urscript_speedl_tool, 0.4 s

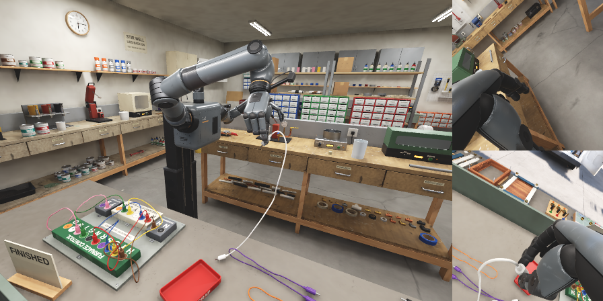R 116 155 586, 21 98 1, -48 11 -87, 0, tips 14 35 123, 24 58 125, 6 45 63, -13 42 57. L 391 275 1639, 0 100 0, -88 0 47, 96, tips 17 13 122, 29 -106 123, 6 -107 125, -18 -107 121. Base. Camera 634, 1 32 95, 100 -2 0

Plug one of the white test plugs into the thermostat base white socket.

speedl(in_tool([0.210, -0.026, -0.185, -0.11, 0.52, 0.44]), a=5) # right
rq_move(255) # right
set_thumb([0.000, 0.000, 0.000]) # right
set_index([0.000, 0.000, 0.000]) # right
set_middle([0.000, 0.000, 0.000]) # right
set_ring([0.000, 0.000, 0.000]) # right
speedl(in_tool([0.000, 0.000, 0.000, 0.00, 0.00, 0.00]), a=5) # left
rq_move(0) # left
set_thumb([0.000, 0.000, 0.000]) # left
set_index([0.000, 0.000, 0.000]) # left
set_middle([0.000, 0.000, 0.000]) # left
set_ring([0.000, 0.000, 0.000]) # left
set_base([0.000, 0.000, 0.000])
